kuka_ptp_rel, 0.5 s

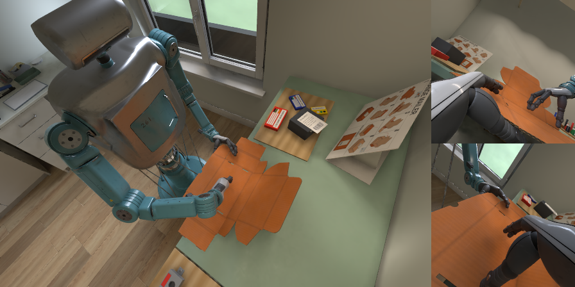R joints 31 17 -33 83 62 -79 -58, 432 -77 790, -8 3 -100, 6 100 3, 96, tips 15 -12 123, 21 106 124, 4 106 125. L joints -8 15 -28 65 6 55 72, 347 99 766, 47 -88 -5, -83 -42 -37, 96, tips 15 12 123, 21 -106 124, 4 -106 126. Torso joints 331. Base. Camera 655 -280 1638, -36 41 -84, 87 47 -15

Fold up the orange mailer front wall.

R: PTP_REL {A1 -0.40, A2 -0.96, A3 -0.30, A4 -3.37, A5 -0.44, A6 2.17, A7 -1.48}
